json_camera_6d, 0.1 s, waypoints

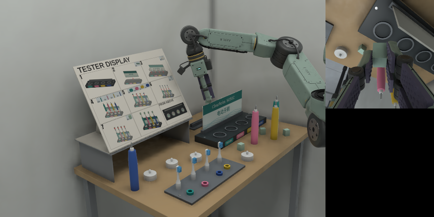R 177 -50 1371, 32 91 26, 15 -31 94, 18. Base. Camera 1442, -4 -95 -31
{"arm": {"position": [0.177, -0.050, 1.371], "rotation": [-0.937, 0.259, 0.235, 0.148, -0.315, 0.938], "gripper": 0.018}, "base": [0.000, 0.000, 0.000]}

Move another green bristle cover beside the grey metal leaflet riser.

{"arm": {"position": [0.169, -0.044, 1.357], "rotation": [-0.943, 0.332, 0.019, -0.095, -0.322, 0.942], "gripper": 0.000}, "base": [0.000, 0.000, 0.000]}
